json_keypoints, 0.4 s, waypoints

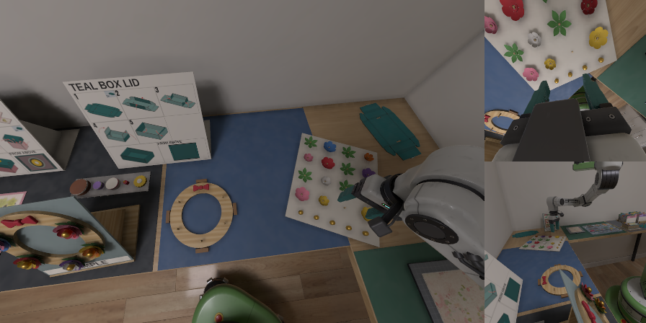R 705 -14 130, -1 0 -100, -11 -99 0, 67. Base. Head 29 66. Camera 495 223 575, 36 20 -91, 48 -88 0
{"arm": {"points": [705.7, -13.2, 249.7, 710.0, 29.7, 129.5, 700.1, -56.8, 129.8]}, "base": [0.0, 0.0, 0.000], "head": [0.498, 1.148]}

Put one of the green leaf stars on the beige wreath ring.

{"arm": {"points": [773.8, 109.8, 172.8, 780.2, 152.7, 52.7, 767.3, 66.7, 52.8]}, "base": [0.0, -0.1, 0.000]}
